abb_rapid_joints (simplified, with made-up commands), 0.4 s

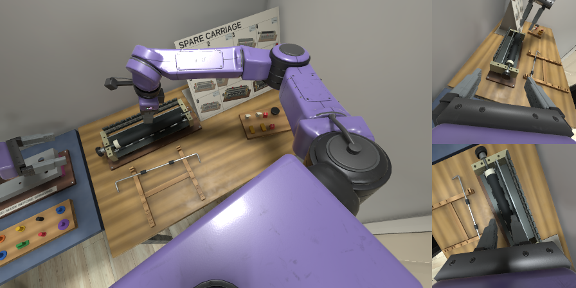R joints 76 38 100 100 50 90 -37, 538 -73 978, 18 24 -95, 94 -34 10, 31. L joints 111 28 13 68 61 -80 75, 594 210 972, 5 -87 -50, -100 -6 0, 94. Torso joints 802. Base. Head -36 63. Camera 102 -37 1498, 37 -27 -89, -59 -81 0
T_ROB_R: MoveAbsJ [76.3,37.9,99.8,99.8,50.4,90.1,-36.6], v10, fine, tool0;
T_ROB_R: g_MoveTo 31.4;
T_ROB_L: MoveAbsJ [111.3,28.4,13.4,67.8,60.6,-79.9,75.0], v10, fine, tool0;
T_ROB_L: g_MoveTo 94.0;
Set_torso [802.1];
Set_base [0.0,0.0,0.0];
Set_head [-36.0,62.8];

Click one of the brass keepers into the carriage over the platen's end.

T_ROB_R: MoveAbsJ [78.5,52.2,102.5,113.8,48.5,97.0,-18.8], v200, fine, tool0;
T_ROB_L: MoveAbsJ [111.4,28.4,13.4,67.9,60.6,-79.8,74.9], v10, fine, tool0;
